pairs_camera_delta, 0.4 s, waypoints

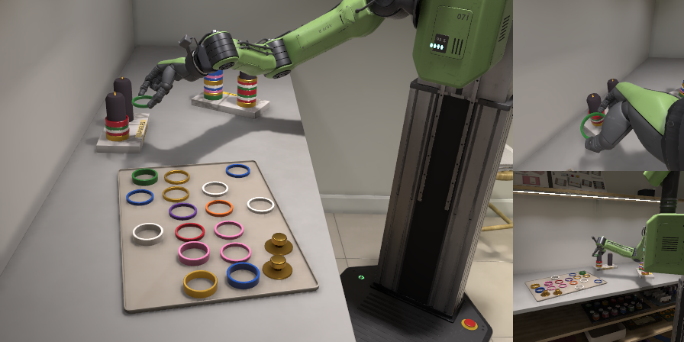R -262 -177 1348, -64 76 7, -47 -46 76, 37, tips 16 10 125, 15 80 126, 6 43 71, -10 40 63. Base. Camera 1450, 5 -88 -47

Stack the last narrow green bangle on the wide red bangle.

position x=-77 y=-45 z=+47 rotation rx=-2.0 ry=+10.7 rz=+4.8 grip=-3 thumb thumb_x=+0 thumb_y=+1 thumb_z=+0 index index_x=+0 index_y=-2 index_z=+0 middle middle_x=+0 middle_y=+0 middle_z=+0 ring ring_x=+0 ring_y=+0 ring_z=+0 | base forward=+0 left=+0 turn_left=+0.0
